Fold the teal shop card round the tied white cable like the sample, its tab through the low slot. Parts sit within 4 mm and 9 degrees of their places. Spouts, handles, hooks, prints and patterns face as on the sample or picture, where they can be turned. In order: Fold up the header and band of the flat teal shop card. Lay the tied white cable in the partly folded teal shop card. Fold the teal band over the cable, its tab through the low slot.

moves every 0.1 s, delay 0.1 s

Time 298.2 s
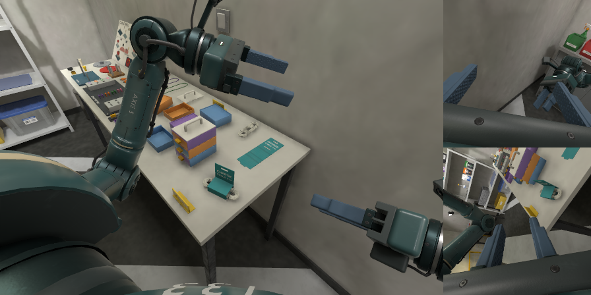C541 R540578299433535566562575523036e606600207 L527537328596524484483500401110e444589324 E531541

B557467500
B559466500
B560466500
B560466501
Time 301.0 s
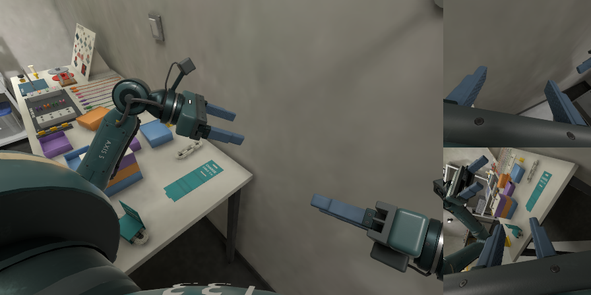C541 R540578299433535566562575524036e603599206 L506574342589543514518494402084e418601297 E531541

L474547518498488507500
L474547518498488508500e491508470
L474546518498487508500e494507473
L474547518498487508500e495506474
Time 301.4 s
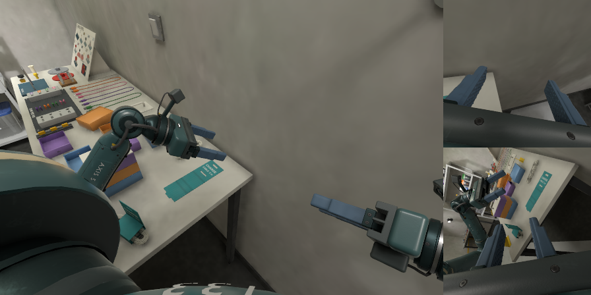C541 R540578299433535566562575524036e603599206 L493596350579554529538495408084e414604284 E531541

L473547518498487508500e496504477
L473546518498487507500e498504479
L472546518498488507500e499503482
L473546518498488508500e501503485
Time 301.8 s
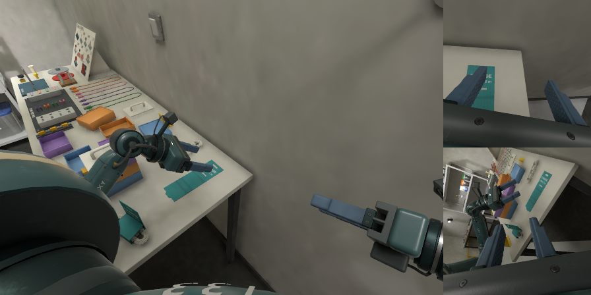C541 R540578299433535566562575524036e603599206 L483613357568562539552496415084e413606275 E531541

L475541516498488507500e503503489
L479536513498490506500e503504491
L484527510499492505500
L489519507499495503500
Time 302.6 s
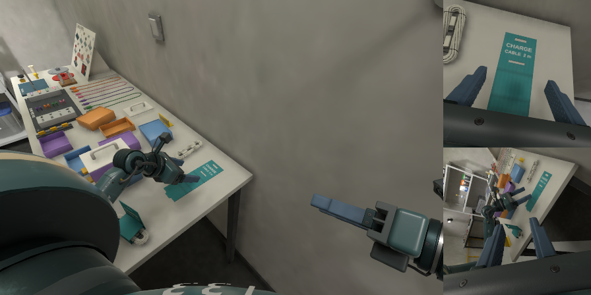C541 R540578299433535566562575524036e603599206 L472630363554569547566500425084e414608270 E531541

L502510500
L503520501
L503524502
L502521502
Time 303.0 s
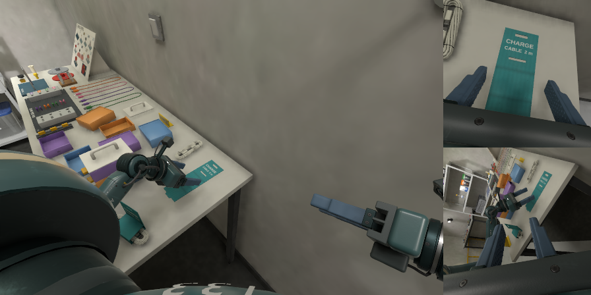C541 R540578299433535566562575524036e603599206 L473637364554569547566500424084e415609270 E531541

L502518502
L502515502
L501509501
hold
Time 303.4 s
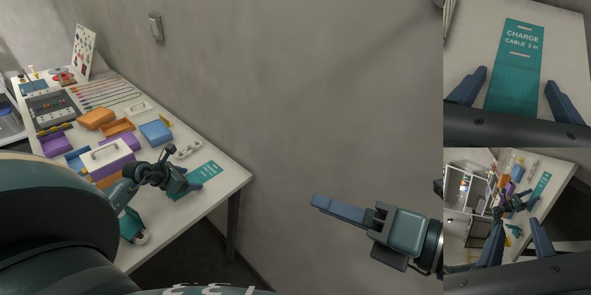C541 R540578299433534566562575524036e603600206 L474642364555569548565500424084e417609270 E531541

hold
L500504500499500501485
hold
hold
hold
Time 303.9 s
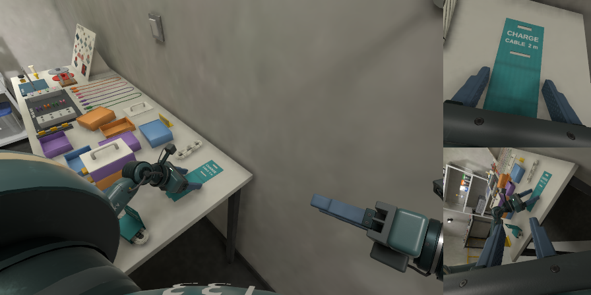C541 R540578299433534566562575524036e603600206 L474642364555569547565500424071e417609270 E531541

hold
hold
R492505508499500502500 L499495499
R483511515497501504500 L498484497
R474517523496501506500 L499469493500505500500e490494503
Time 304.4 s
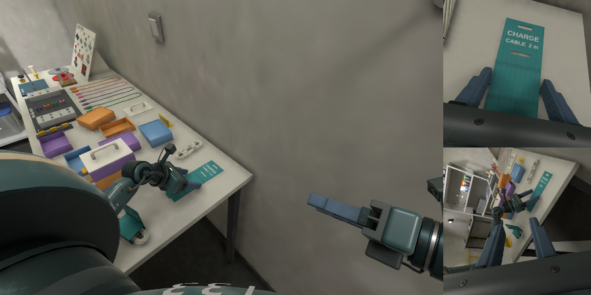C541 R537580302432534565560577522036e601601209 L474639364554570547566500424071e416609269 E531541

R469520526496501507500 L500462487500510500500
R467522528495501508500 L503463484500514500500
R467522529495502508500 L505467483500517500500
R467522529495502508500 L506470482500519500500
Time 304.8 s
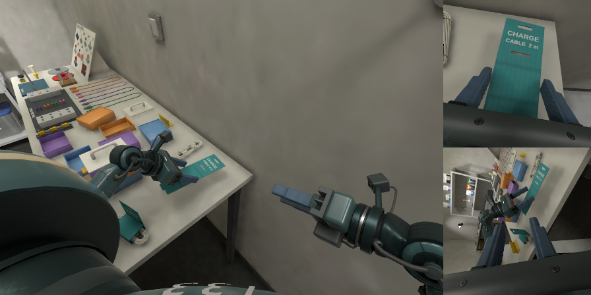C541 R523588313430531564551584516036e589608218 L475624358562570536551500414071e409604273 E531541

R467522529495501508500 L506471482500519500500
R467522529495501509500 L506471482500518500500
R468521528495502508500 L506472483500518499500
R470519525496502507500 L505475485500516499500
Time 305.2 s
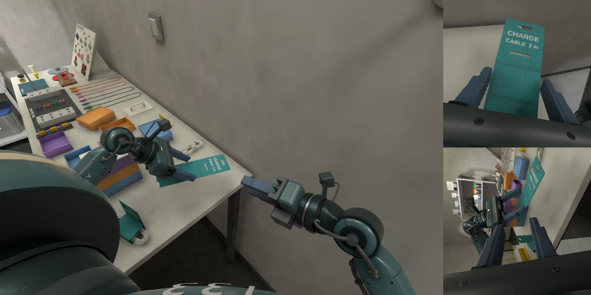C541 R509597325427527563541591508036e576611226 L477612350569569519527500404071e403598279 E531541

R474516523496501506500 L504479486500514500500
R481513517497501505500 L503484490500510500500
R488509512498501503500 L502489494500506500500e501498507
R494505506499501502500 L501495497500503500500
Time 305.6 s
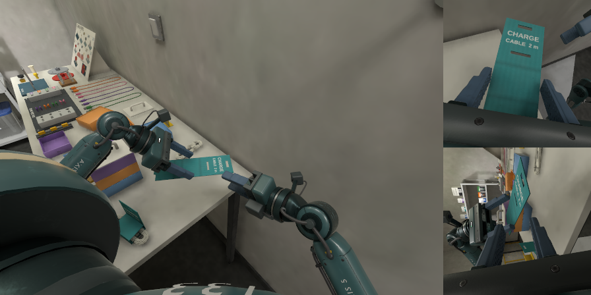C541 R501603332427524563535594504036e568612231 L478605346571569508512500401071e402595283 E531541

hold
hold
hold
R499501502500499504500
R497503505500499508500
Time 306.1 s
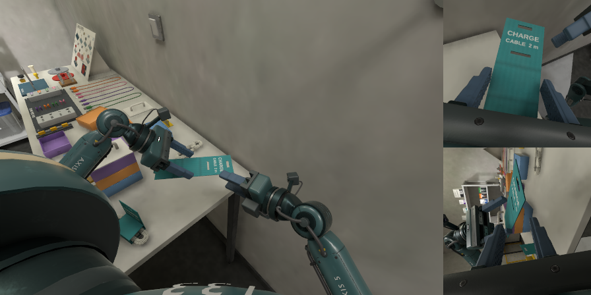C541 R500603333426524563533594503036e567612232 L479605346572569508511500401071e402595284 E531541

R496504508499499513500
R496505511499498517500
R495504517499499517500
R494502521499500515480
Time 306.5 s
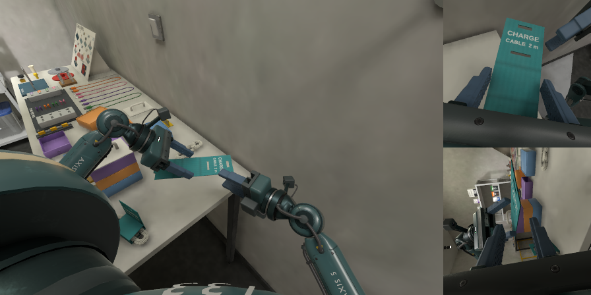C541 R499605337422509561514599503036e563612233 L479605346572569508511500401071e402595284 E531541

R494500520499500512500
R496500516499500508500e491494513
R498500509
R499500503500500501500
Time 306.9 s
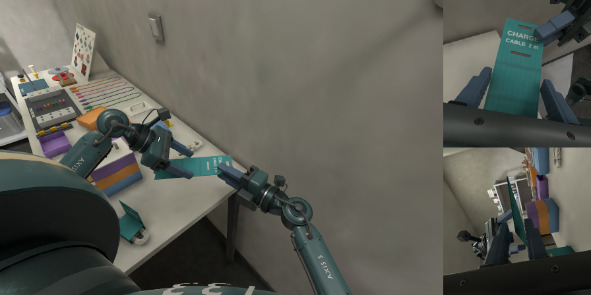C541 R497605344421499561499600501016e558610238 L479605346572569508511500401071e402595283 E531541

hold
R500501499500500500484
hold
hold
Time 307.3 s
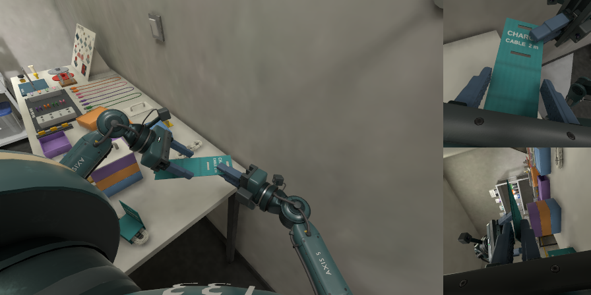C541 R496605345421498561499600501003e558610238 L479605346572569508511500401071e402595283 E531541

hold
L500500500500500500513
hold
hold
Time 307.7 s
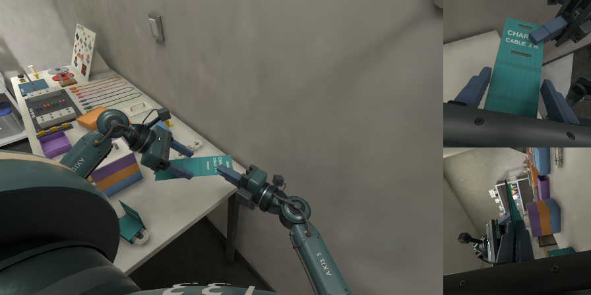C541 R496606345421499561499600501001e558610238 L479605346572569508511500401080e402595283 E531541

hold
L498500500
L490501499500500499500
L480503498
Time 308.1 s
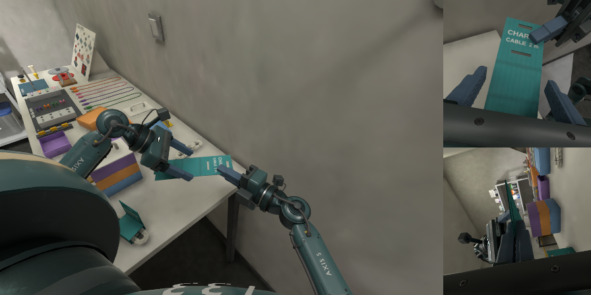C541 R496606344421499561499600501001e558610238 L477605346572569508511500401084e402595282 E531541

L471505497500500499500
L468506496500500499500
L472505497500500499500
L481504498500500499500
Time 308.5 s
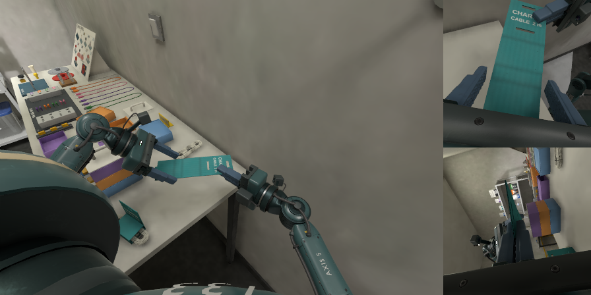C541 R497605345421499561499600501001e558610238 L465607344573568508511500401084e399595275 E531541

L491502499
L497501500
hold
L500500500500500500484
hold
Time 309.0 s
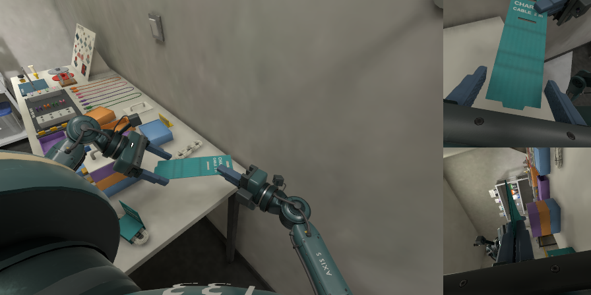C541 R496605345421499561499600501001e558610238 L463608344573567508511500401084e399595273 E531541

hold
hold
hold
hold
R500495500501500496500 L500500500499500504500
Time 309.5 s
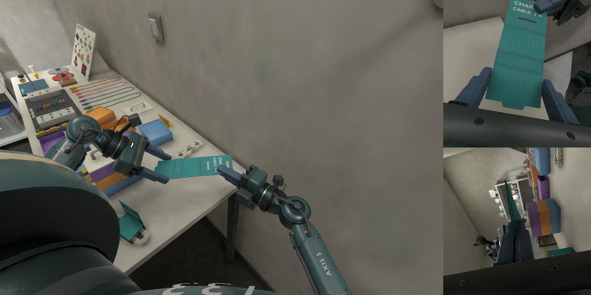C541 R496605345421499561499600501001e558610238 L463608344573567508511500401071e399595273 E531541

R500489500501500491500 L500499500499500509500
R500483500502500485500 L500498500499500515500
R499481500502500482500 L500497500498500518500
R497479500502500481500 L500497500497500519500
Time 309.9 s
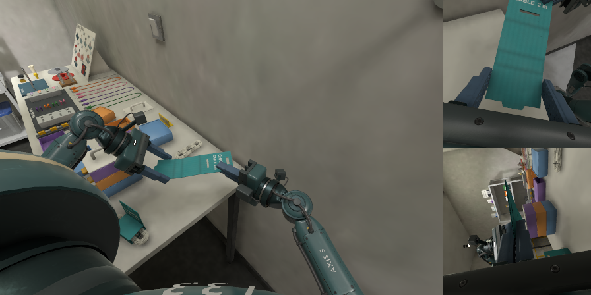C541 R496601344422509562514599503001e566607242 L463607344562578507511500401071e395589280 E531541

R496479500502500481500 L500498500497500519500
R494480499502500481500 L500498500497501520500
R494480499502500481500 L500498500498501520500
R492481499503500481500 L500498499498501520500e498465534
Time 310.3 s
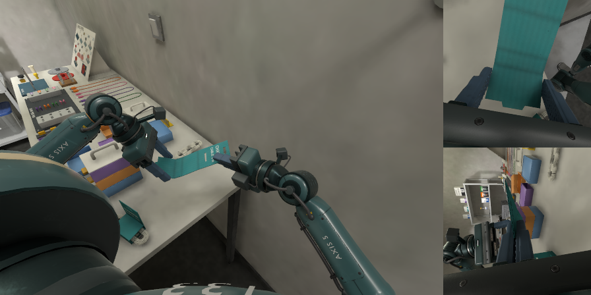C541 R494593344427528563540591506001e569601249 L463606344539592504511499401071e392577293 E531541

R491481499503500481500 L500498499498501519500
R491484499502500482500 L499499499497500519500
R492486500502500483500 L498499499497500518500e512479530
R492488500502500482500 L498500500498500516500
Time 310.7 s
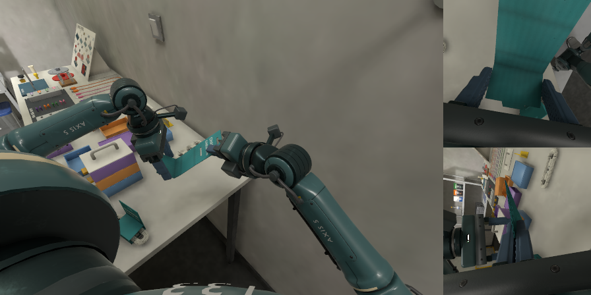C541 R490586343437544564563577508001e568594258 L463605344513599501511500401071e394563306 E531541

R491489499503500480500e496476522 L499500500498501515500e521511520
R489492499503500480500e499469523 L499501499498501511500
R489496499503500480500e500466523 L500501499
R490501499502500484500e498472518
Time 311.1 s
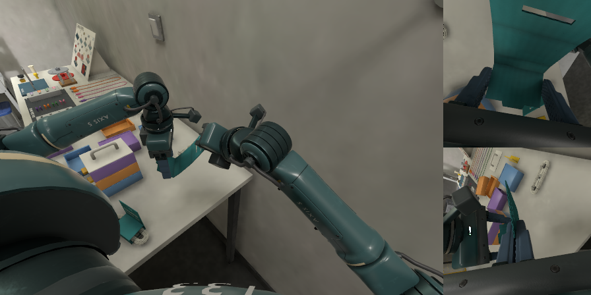C541 R486583343451557566582557511001e566582267 L463604344496600500511500401071e400567312 E531541

R490505499502500489500e497481512
R490508499501500494500e497489507
R491510499e498494504
R493508500e500496502
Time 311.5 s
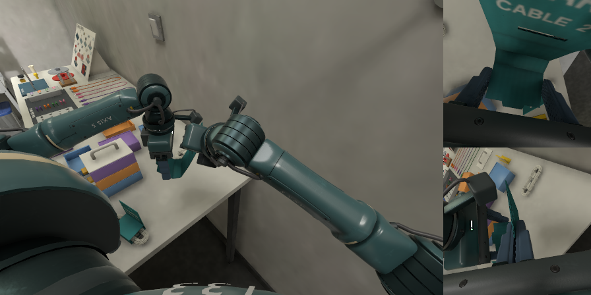C541 R482584342460563567589544511001e565575271 L463604344495600500511500401071e400567312 E531541

R495505500e501495502 L501499500499500500513
R497502500e501496501
Re501499500
hold
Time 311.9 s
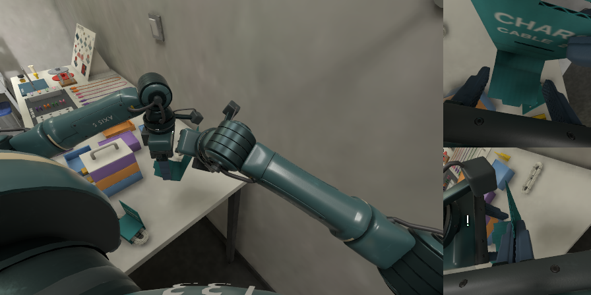C541 R480587342460563567589544512001e566574272 L463604344495600499511500401084e401567312 E531541

hold
L500500500
hold
hold
R503509503500499501500 L500491500501499498500e496487501
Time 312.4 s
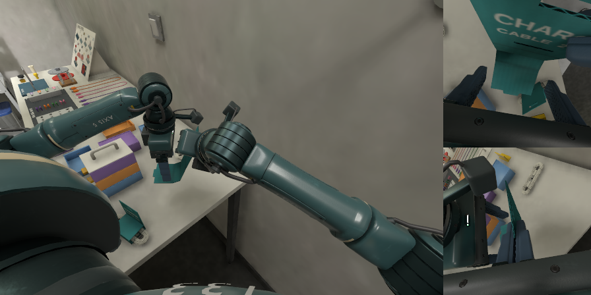C541 R480587342460563567589544512001e566574272 L463604344495600499511499401084e401567312 E531541

R507520507499498503500 L501484503502497497500e493479502
R513533512499497505500 L501491515503492494500e491476500
R517541515499495506500 L501507527504488491500e491484496
R519547517498495506500 L499518535505487490500e494494495
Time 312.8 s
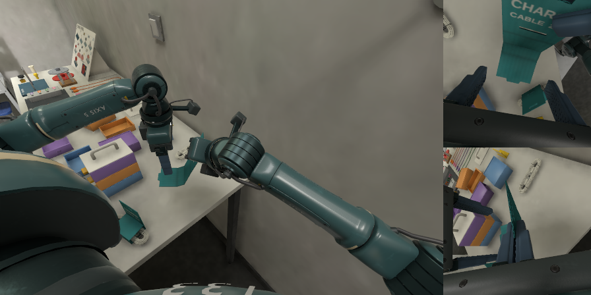C541 R485599347453561564586550515001e570580268 L464602350503600503521502402084e397559312 E531541

R519546517498495506500 L499522537506487490500e496501495
R521545516498495507500 L500522538506486489500
R524543514499496507500 L500522538506486489500
R525538511499498506500 L500523538506486490500
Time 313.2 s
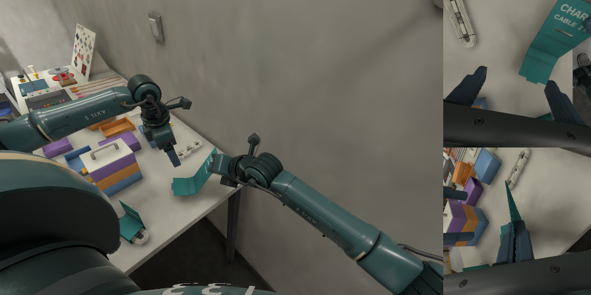C541 R493617353444558559579558519001e573585264 L463611365516598512540505408084e396561310 E531541

R524531508499499504500 L500523538506486490500
R519525505499500503500 L499523538506486489500
R513522502 L499522537506486489500
R508519501 L499522537506486490500
